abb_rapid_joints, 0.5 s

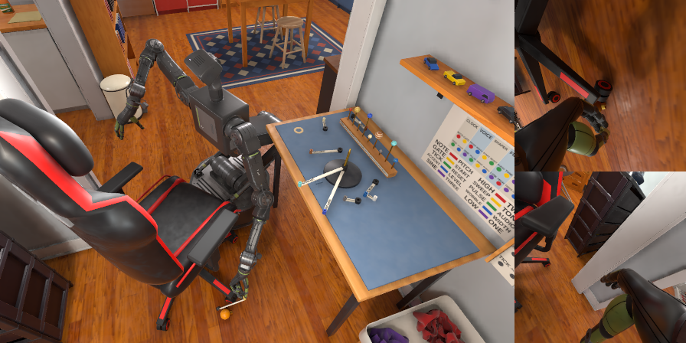R joints -1 120 8 136 83 -50 61, 380 -290 667, 0 0 -100, 100 0 0, 96, tips 15 -12 123, 21 106 124, 4 106 125, -13 107 122, -28 104 102. L joints 8 37 -11 41 59 -24 -118, 380 587 148, 31 72 -63, -39 69 60, 3, tips 16 -41 123, 25 -59 125, 6 -58 124, -10 -43 56, -22 -42 51. Torso joints 17. Base. Camera 648 992 1604, -45 -50 -74, -74 67 -1
T_ROB_R: MoveAbsJ [-0.6,120.1,8.2,136.2,83.3,-50.3,61.0], vmax, fine, tool0;
T_ROB_R: g_MoveTo 96.0;
T_ROB_R: Set_thumb [14.9,-12.1,123.1];
T_ROB_R: Set_index [21.1,105.7,124.2];
T_ROB_R: Set_middle [3.9,106.3,125.3];
T_ROB_R: Set_ring [-12.5,106.7,121.6];
T_ROB_R: Set_little [-28.1,104.4,102.2];
T_ROB_L: MoveAbsJ [7.5,37.0,-11.1,41.1,58.7,-24.2,-117.7], vmax, fine, tool0;
T_ROB_L: g_MoveTo 2.8;
T_ROB_L: Set_thumb [16.2,-40.7,122.7];
T_ROB_L: Set_index [24.9,-58.7,124.9];
T_ROB_L: Set_middle [6.3,-58.4,124.4];
T_ROB_L: Set_ring [-9.9,-43.2,55.5];
T_ROB_L: Set_little [-21.8,-42.2,50.7];
Set_torso [16.7];
Set_base [0.0,0.0,0.0];

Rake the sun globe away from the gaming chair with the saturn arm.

T_ROB_R: Set_thumb [14.9,-12.0,123.1];
T_ROB_L: MoveAbsJ [5.1,35.6,-10.5,43.8,40.7,-20.5,-106.3], vmax, fine, tool0;
T_ROB_L: g_MoveTo 0.0;
T_ROB_L: Set_thumb [16.6,-60.9,113.6];
T_ROB_L: Set_index [22.1,-48.0,120.9];
T_ROB_L: Set_middle [5.2,-48.1,119.2];
T_ROB_L: Set_ring [-10.0,-42.6,55.8];
T_ROB_L: Set_little [-21.2,-41.8,51.0];
